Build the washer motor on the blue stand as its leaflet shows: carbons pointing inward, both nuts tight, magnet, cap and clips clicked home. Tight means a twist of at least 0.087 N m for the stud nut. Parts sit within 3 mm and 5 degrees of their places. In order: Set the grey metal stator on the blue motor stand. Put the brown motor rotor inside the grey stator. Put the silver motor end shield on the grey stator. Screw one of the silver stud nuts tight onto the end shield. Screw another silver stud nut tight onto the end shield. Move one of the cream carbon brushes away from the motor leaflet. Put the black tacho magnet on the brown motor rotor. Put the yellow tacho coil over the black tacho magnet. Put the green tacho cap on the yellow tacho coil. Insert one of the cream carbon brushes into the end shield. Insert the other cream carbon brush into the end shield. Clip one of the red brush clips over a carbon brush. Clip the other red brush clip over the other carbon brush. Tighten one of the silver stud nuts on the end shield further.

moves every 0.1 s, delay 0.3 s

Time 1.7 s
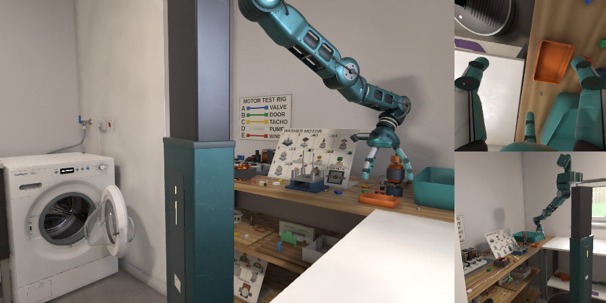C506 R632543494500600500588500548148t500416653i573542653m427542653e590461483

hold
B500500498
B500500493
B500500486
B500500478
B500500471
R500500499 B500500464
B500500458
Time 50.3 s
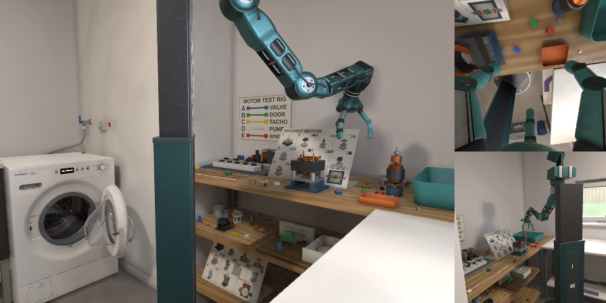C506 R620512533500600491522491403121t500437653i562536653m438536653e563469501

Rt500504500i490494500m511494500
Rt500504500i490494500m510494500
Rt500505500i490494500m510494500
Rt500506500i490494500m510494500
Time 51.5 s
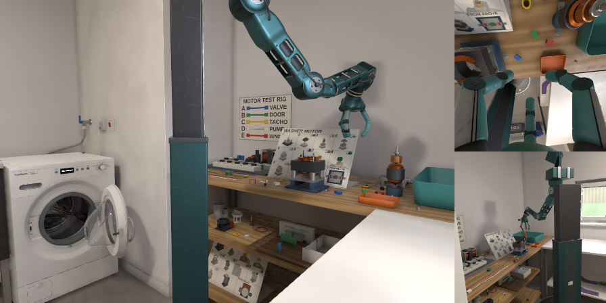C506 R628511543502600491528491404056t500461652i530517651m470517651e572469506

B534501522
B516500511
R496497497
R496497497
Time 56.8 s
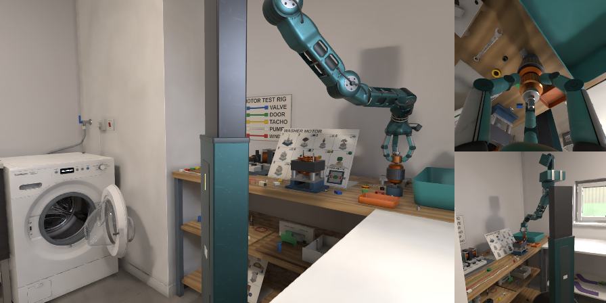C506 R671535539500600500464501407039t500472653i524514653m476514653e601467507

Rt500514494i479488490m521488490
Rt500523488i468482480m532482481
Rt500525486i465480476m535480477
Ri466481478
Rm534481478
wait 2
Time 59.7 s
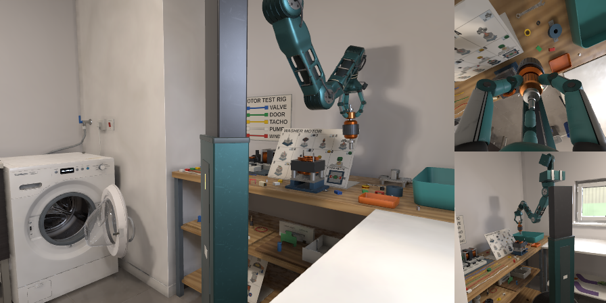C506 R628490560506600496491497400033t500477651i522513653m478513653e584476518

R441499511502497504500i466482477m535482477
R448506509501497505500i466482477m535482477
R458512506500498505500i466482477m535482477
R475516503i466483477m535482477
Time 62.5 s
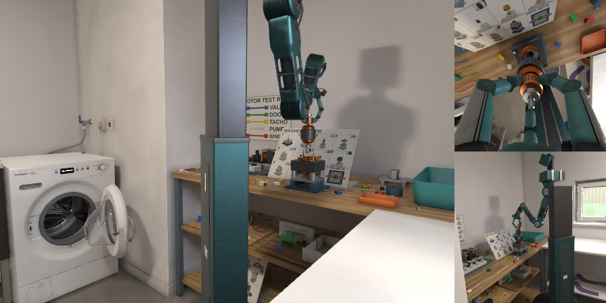C506 R589496569500600500499500400033t500477652i522513653m478513653e561486515

R501513499500500499500i465484477m535483477
R500513499i465484477m535483477
R499513499i465484477m535483477
R499513499i465484477m535483477
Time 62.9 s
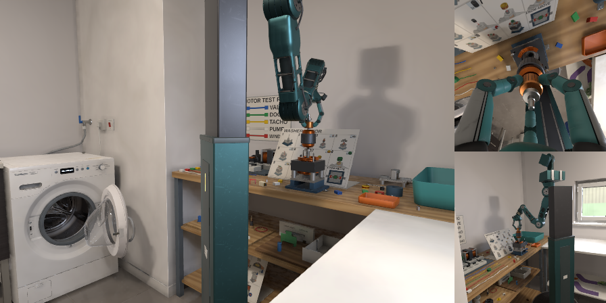C506 R590502569500600500499500400033t500477652i522513653m478513653e559487512

R499513499i465484477m535483477
R500513499i465484477m535483477
R500509499i465484477m535483477
R499502499i465484477m535483477
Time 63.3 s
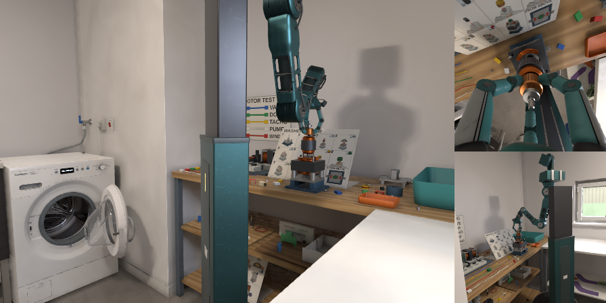C506 R590509569500600500499500400033t500477652i522513653m478513653e556488508

Ri465484477m536483477
Ri465484477m536483477
Ri465484477m536483477
Ri464484477m536483477
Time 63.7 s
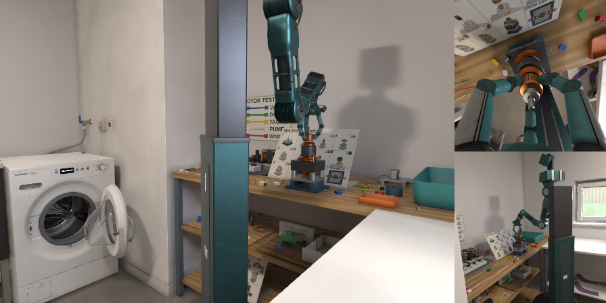C506 R590514569500600500499500400033t500477652i522513653m478513653e554489506

Ri464484477m536483477
Ri464484477m536483477
Ri464484477m536483477
Ri464484477m536483477
Ri464484477m536483477
Ri464484477m536483477
R500498499i464484477m536483477
R500502499i464484477m536483476
R500506499i464484477m536483476
R500507500t500523488i464484477m536483476
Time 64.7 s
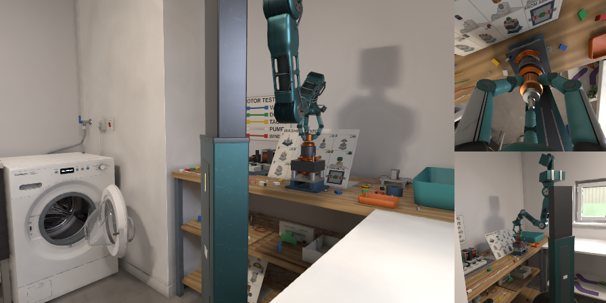C506 R590514569500600500499500400033t500477652i522513653m478513653e554489505

R500505500500500500500i464485477m536483476
R500502499i464485477m536483476
R499500499i464485477m536483476
R499500499i464485477m536483476
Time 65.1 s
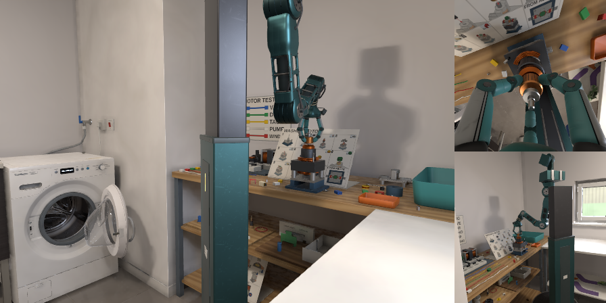C506 R590518569500600500499500400033t500477652i522513653m478513653e553489504

R499501499i464485477m536483476
R500502499i464485477m536483476
R499501499i464485477m536483476
Ri464485477m536483476
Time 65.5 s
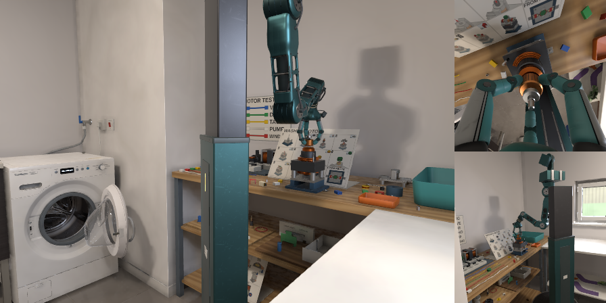C506 R590520569500600499499499400033t500477652i522513653m478513653e553489504

Ri464485477m536483476
Ri464485477m536483476
Ri464485477m536483476
R500498500i464485477m536483476
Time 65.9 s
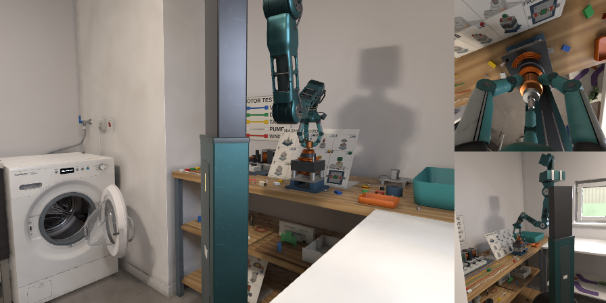C506 R590523569500600499499499400033t500477652i522513653m478513653e552490503

R500504500i464485477m536483476
R500508499i464485477m536483476
R499510498i464485477m536483476
R499507499i464485477m536483476
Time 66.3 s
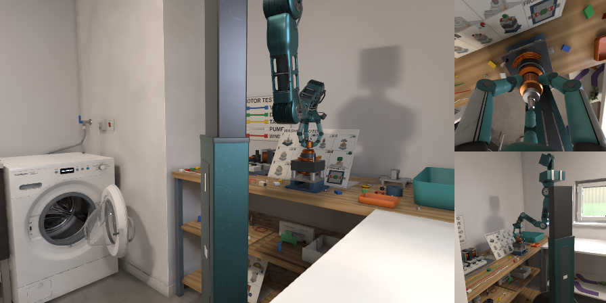C506 R590523569500600500499500400033t500477652i522513653m478513653e552490503

R499505499i464485477m536483476
R499503500i464485477m536483476
R500503499i464485477m536483476
R500501500i464485477m536483476
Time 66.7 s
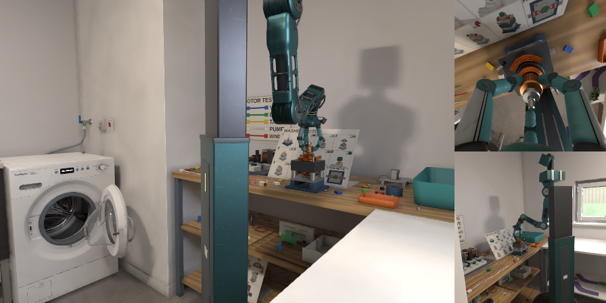C506 R590528569500600499499499400033t500477652i522513653m478513653e551490501

Ri464485477m537483476
Ri464485477m537483476
Ri464485477m537483476
Ri464485477m537483476
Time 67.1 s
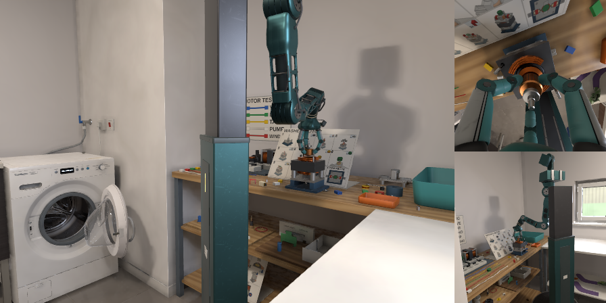C506 R590531569500600500499500400033t500477652i522513653m478513653e551490501

R500500499t500512495i480492491m520491491
Rt500499500i499500500m501500500
Ri501500500m499500500
Rt500499500i501501500m499501500
Rt500499500i501501500m499501500
Rt500498500i502501500m498501500
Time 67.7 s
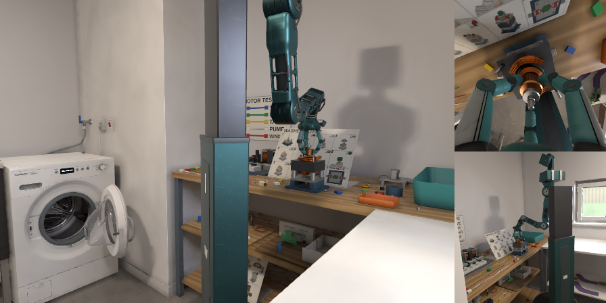C506 R590531569500600500499500400035t500476652i522513653m477513653e551490501

R499501499t500491500i507504499m493504499
Rt500490500i508504499m493504499
Rt500493500m495503499
Rt500497500m498501500
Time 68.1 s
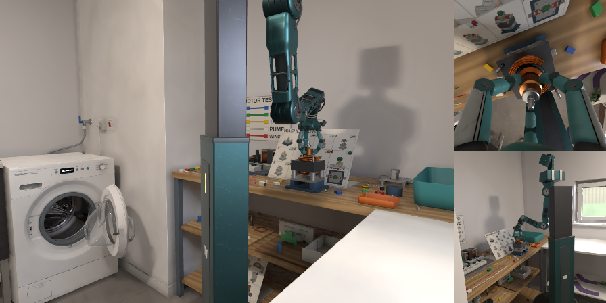C506 R590531569500600500499500400039t500473652i524514653m475515653e551490501

hold
hold
hold
hold
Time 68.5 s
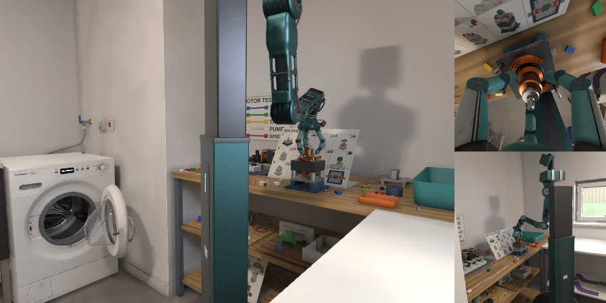C506 R590531569500600500499500400056t500464652i532518652m468518652e550490501

hold
hold
R501500501
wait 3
R500487500t500497500i502501500m497501500
R500473500t500496500i503502500m497502500
R501459500
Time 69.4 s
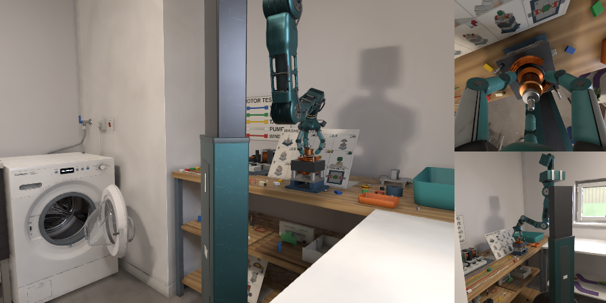C506 R590531569500600500499500400056t500464652i532518652m468518652e551490501

R505453503
R520459514501501501500
R537468525501502501500
R548476530502503502500
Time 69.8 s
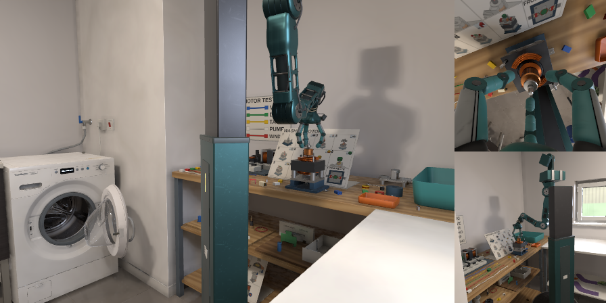C506 R590521569500600500499500400062t500461652i534520652m466520652e552489503

R552478531503503501500
R552479529504504500500
R552477527505505499500
R552476524507506499500
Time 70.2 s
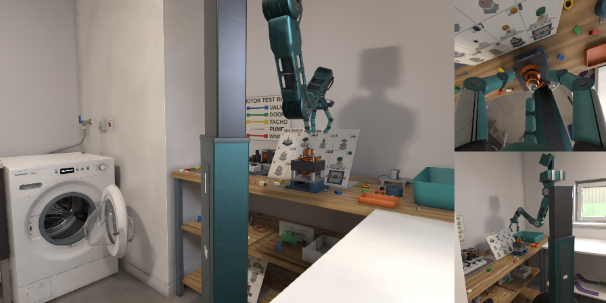C506 R603507577499600502497502400063t500460652i535520652m465520652e566484517

R553476522509506498500
R554476520509507498500
R555476518510508497500
R556475515510509497500
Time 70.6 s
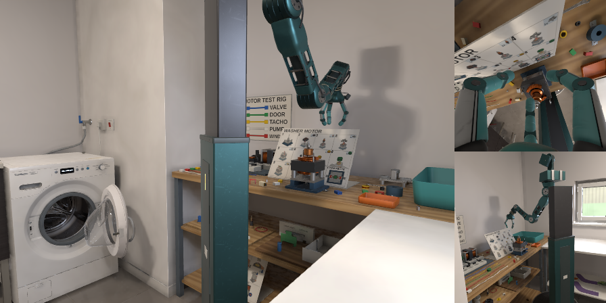C506 R624498589499600508490508401063t500460652i535520652m465520652e581474527

R555474512510510496500
R556473508511511495500
R556474505511512495500
R557475501511513495500
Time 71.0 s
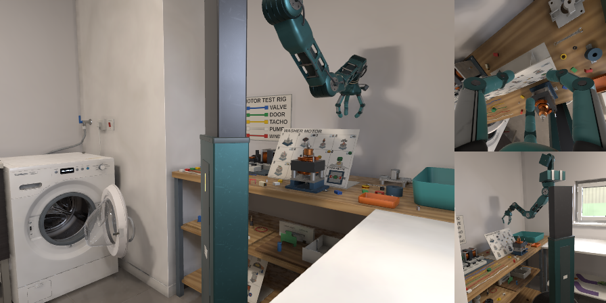C506 R647488597503598521480521404064t500460652i535520652m465520652e594462531

R557476498512514494500
R558478494512515493500
R556479490512516493500
R550481487510516493500
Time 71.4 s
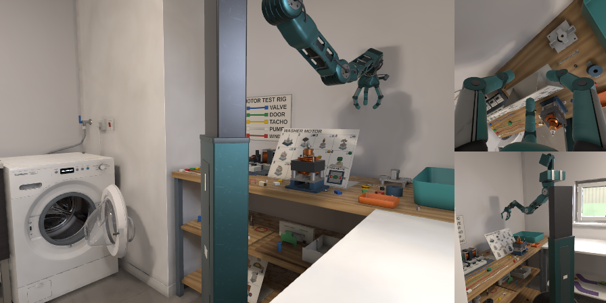C506 R670477600512593534466536413064t500460652i535520652m465520652e605450532

R544484485509514493500
R533488488506511495500
R522493490504508496500
R511496495
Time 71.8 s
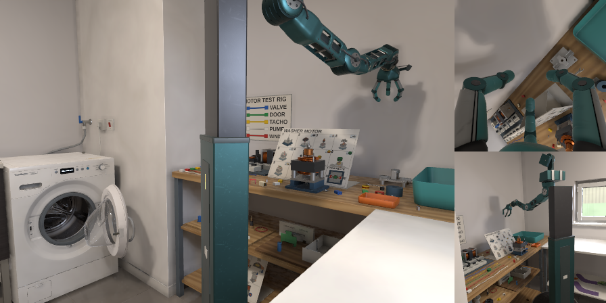C506 R694468597528586543453552429064t500460652i535520652m465520652e612441529

R504500498501502499500
hold
hold
hold
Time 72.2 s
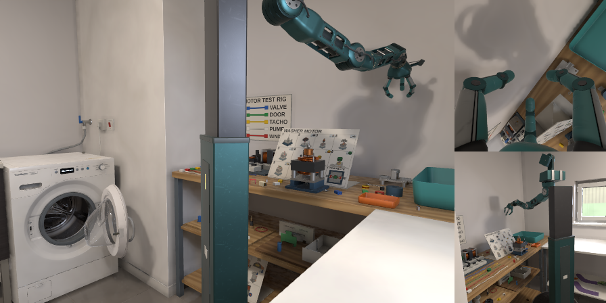C506 R704464593537581545448559438064t500460652i535520652m465520652e615438527

R500502500
R500505500e500506500
R500510500e500512500
R500514500e500516500
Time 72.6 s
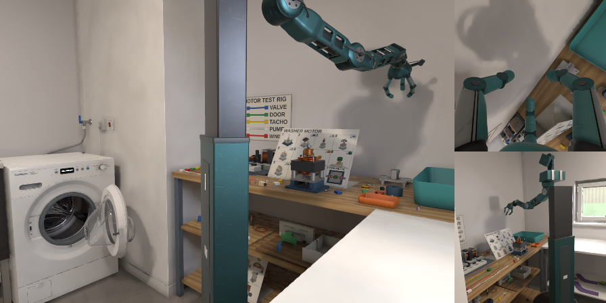C506 R704464593538581545448559438064t500460652i535520652m465520652e615438528

R500517500e500518500
R500521500e500521500
R500525500e500524500
R500529500e499525500
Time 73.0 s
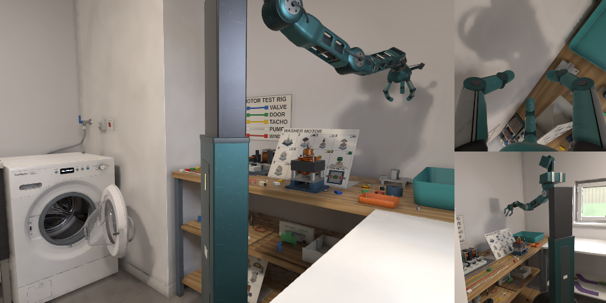C506 R704469593538581545448559438064t500460652i535520652m465520652e615442528

R500527500e499524500
R500525500e500523500
R500522500e500523500
R500524500e500524500
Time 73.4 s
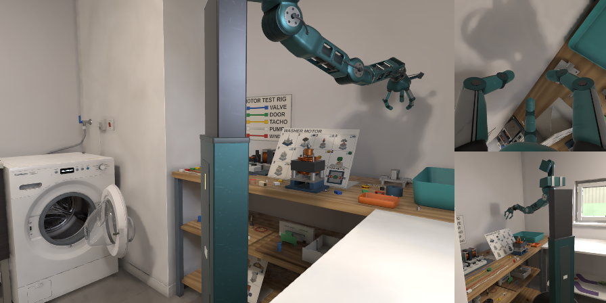C506 R704480593538581545448559438064t500460652i535520652m465520652e615451527

R500524500e500524500
R500524500e500524500
R500523500e500524500
R500524500e500524500
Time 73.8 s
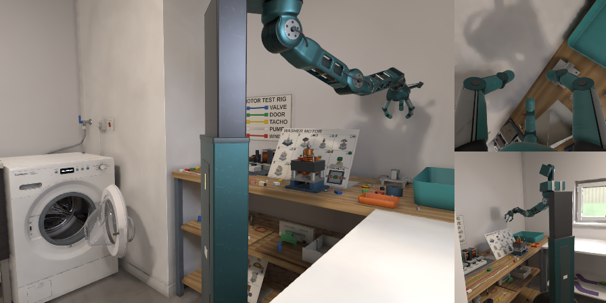C506 R704490593538581545448559438064t500460652i535520652m465520652e615461527

R500524500e500524500
R500524500e500524500
R500524500e500524500
R500524500e500524500
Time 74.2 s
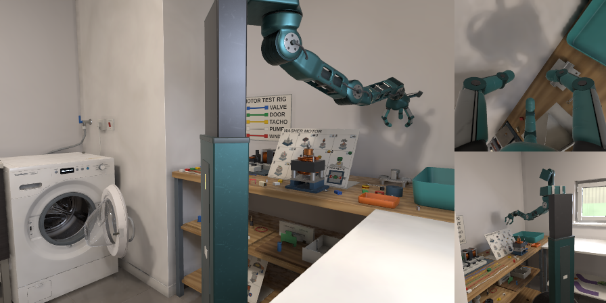C506 R704500593538581545448559438064t500460652i535520652m465520652e615471527

R500524500e500524500
R500523500e500524500
R500523499e500524500
R500522499e500524500
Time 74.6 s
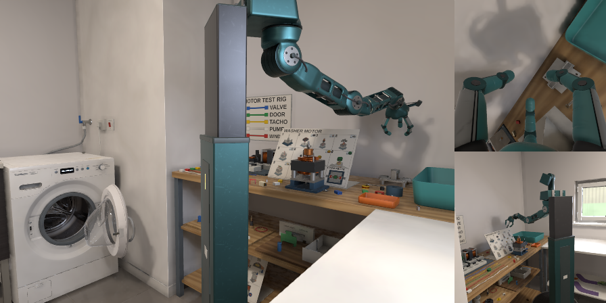C506 R704510593538581545448559438064t500460652i535520652m465520652e615481528

R500523500e500524500
R500524500e500524500
R500524500e500524500
R500524500e500524500
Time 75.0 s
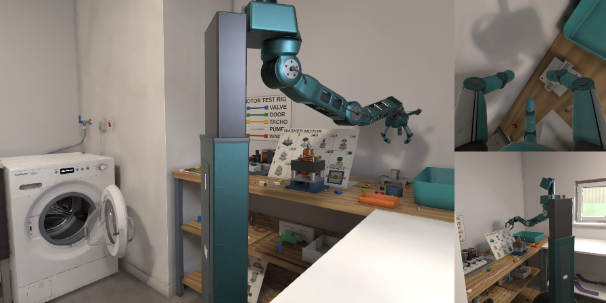C506 R704519593538581545448559438064t500460652i535520652m465520652e615491527

R500524500e500524500
R500524500e500524500
R500523500e500524500
R500520500e500523500
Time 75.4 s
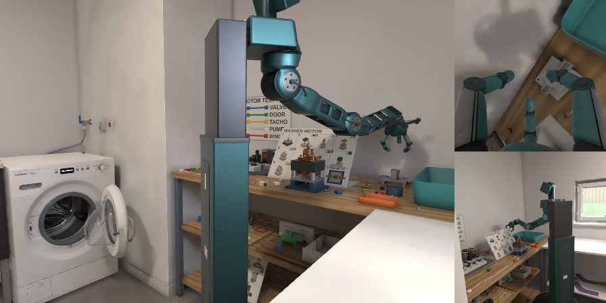C506 R704529593538581545448559438064t500460652i535520652m465520652e615501527

R500516500e500521500
R500512500e500516500
R500508500
hold
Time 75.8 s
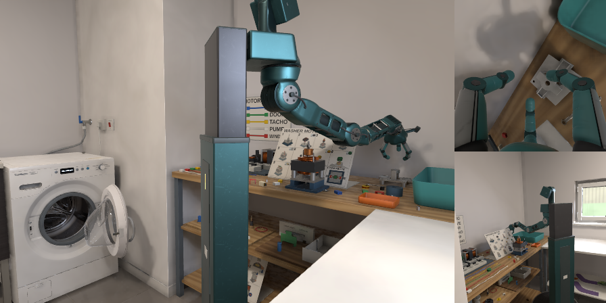C506 R704539593538581545448559438064t500460652i535520652m465520652e615511527

hold
hold
hold
hold
